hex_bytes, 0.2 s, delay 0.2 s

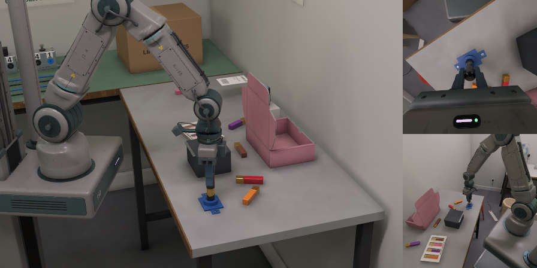R -7 860 1482, -1 100 0, 13 0 99, 23. Base. Camera 941, -2 44 90, 100 4 0

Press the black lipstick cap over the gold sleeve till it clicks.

7FE7FD841800800800DC6800800800
